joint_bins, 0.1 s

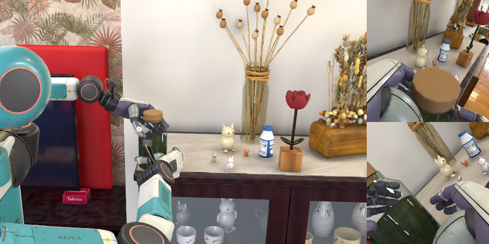R joints 68 -19 -89 73 -152 15 -57, 328 481 64, -49 85 -21, 87 50 0, 93, tips 15 -14 120, 21 108 117, 4 109 121, -13 110 118, -28 105 96. L joints 80 132 -79 126 -81 31 -120, 317 510 132, 56 -49 -67, -66 -76 0, 79, tips 15 0 123, 21 -96 121, 4 -93 123, -13 -92 119, -28 -92 103. Torso joints 635. Camera 376 -735 579, 2 95 -32, 100 -2 2

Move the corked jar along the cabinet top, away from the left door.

127 136 131 136 127 129 128 255 128 128 128 128 128 128 128 128 128 128 128 128 128 128 128 128 124 127 119 131 129 124 177 128 128 128 128 128 128 128 128 128 128 128 128 128 128 128 128
